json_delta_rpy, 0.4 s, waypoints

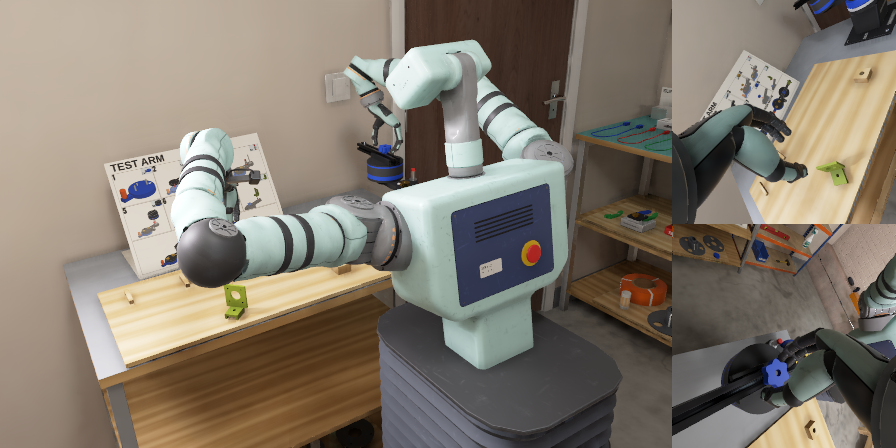R 569 -163 235, 17 10 -98, -87 -46 -20, 42, tips 13 12 104, 17 67 105, 4 67 106. L 339 364 231, 0 0 -100, -91 42 0, 42, tips 13 -12 105, 20 -66 105, 5 -67 105. Base. Camera -697 695 692, 80 -44 -41, -50 -86 -5

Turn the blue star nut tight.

{"right": {"position": {"x": 0.5, "y": -1.8, "z": -1.1}, "rotation": {"roll": -0.7, "pitch": 0.0, "yaw": 50.7}, "thumb": {"thumb_x": -0.1, "thumb_y": 0.5, "thumb_z": 0.0}, "index": {"index_x": 0.0, "index_y": -0.2, "index_z": 0.0}, "middle": {"middle_x": 0.0, "middle_y": -0.1, "middle_z": 0.0}}, "left": {"position": {"x": 0.0, "y": -0.5, "z": 0.2}, "grip": 0.53, "thumb": {"thumb_x": -0.3, "thumb_y": 0.3, "thumb_z": 0.0}, "index": {"index_x": 0.0, "index_y": -0.6, "index_z": 0.0}, "middle": {"middle_x": 0.0, "middle_y": -0.5, "middle_z": -0.1}}}
